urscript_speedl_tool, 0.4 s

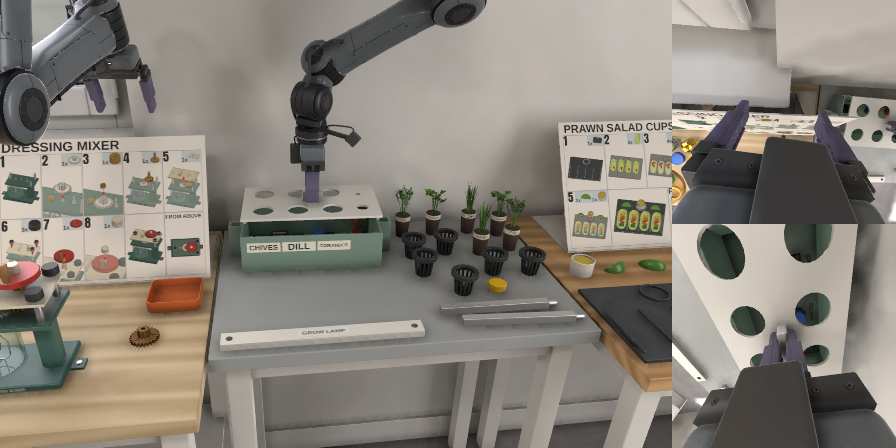R -48 477 1097, -1 100 0, -9 0 100, 11. L -429 285 1112, 0 94 34, 100 0 0, 94. Base. Camera 617, 0 45 89, 100 -1 0

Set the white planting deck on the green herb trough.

speedl(in_tool([0.002, 0.000, 0.026, 0.00, 0.00, 0.00]), a=5) # right
rq_move(255) # right
speedl(in_tool([0.000, 0.000, 0.000, 0.00, 0.00, 0.00]), a=5) # left
rq_move(0) # left
set_base([0.000, 0.000, 0.000])
